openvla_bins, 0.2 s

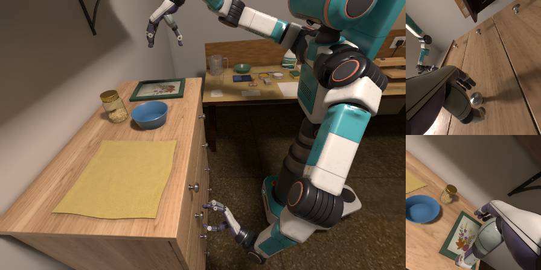R -140 -339 685, 8 75 65, -99 2 10, 93, tips 15 -10 122, 21 103 119, 4 105 123, -13 105 119, -28 101 98. L 13 326 744, -99 5 14, -1 92 -40, 55, tips 15 -13 122, 21 -83 123, 4 -83 123, -12 -83 120, -28 -84 106. Camera 796, -8 -75 -65

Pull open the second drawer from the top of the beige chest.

128 128 128 128 128 128 255 128 128 128 128 128 128 128 128 128 128 128 128 128 128 128 116 128 129 127 128 129 150 128 128 128 128 128 128 128 128 128 128 128 128 128 128 128
